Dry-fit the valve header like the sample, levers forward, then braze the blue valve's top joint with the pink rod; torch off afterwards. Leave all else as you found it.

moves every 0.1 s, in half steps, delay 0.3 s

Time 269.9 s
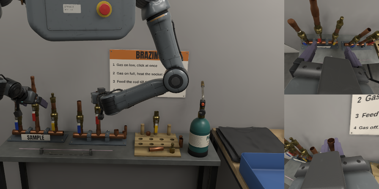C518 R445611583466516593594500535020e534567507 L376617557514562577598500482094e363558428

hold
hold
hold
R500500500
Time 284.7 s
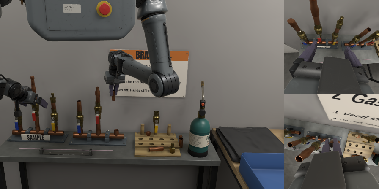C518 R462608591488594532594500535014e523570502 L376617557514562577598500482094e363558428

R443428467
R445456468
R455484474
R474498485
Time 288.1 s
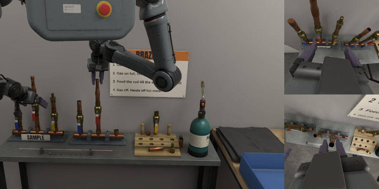C518 R446593580489594532594499535028e527570521 L376617557514562577598500482094e363558428

R584532491501534498500
R587552493503538499500
R588562496503536499500
R587564498501536498500
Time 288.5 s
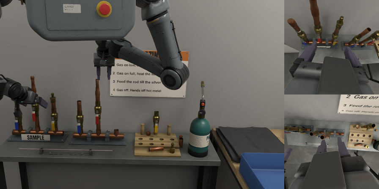C518 R459590577495594534598499518039e542564519 L376617557514562577598500482094e363558428

R586564495501536498500
R586564495503536499500
R586564495503536499500
R586566495503536499500
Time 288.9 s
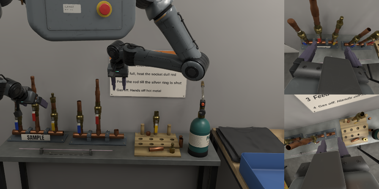C518 R478603576505593535599498489039e559552518 L376617557514562577598500482094e363558428

R586566495503536499500
R587564493501536498500
R586564492501536498500
R585564494504536498500e492502454
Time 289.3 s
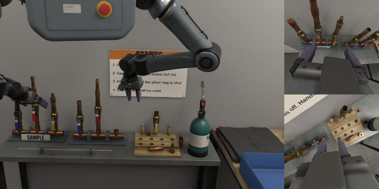C518 R498618575516593534593498462039e567545513 L376617557514562577598500482094e363558428

R586562495504536498500e487506455
R586564495503536499500e475514448
R584564491503536499500e467520450
R585564494501536498500e462522462
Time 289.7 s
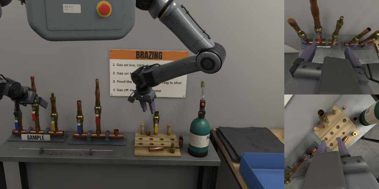C518 R517633573526592530578498438039e564546501 L376617557514562577598500482094e363558428

R585564494501536498500
R585562494503536499500
R580560491503534499500
R564548494503528499500
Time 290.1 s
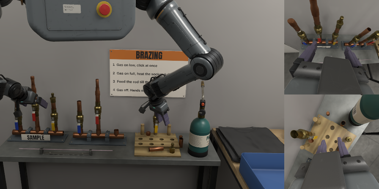C518 R536647572534591523558499419039e555551492 L376617557514562577598500482094e363558428

R543532498503520499500
R522516499
hold
hold
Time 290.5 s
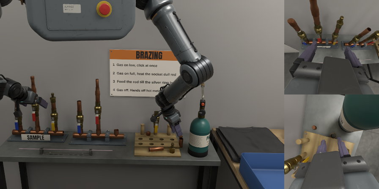C518 R552659570539591516537500407039e548556491 L376617557514562577598500482094e363558428

hold
hold
R507518504
R513536505
R510540506e493514524
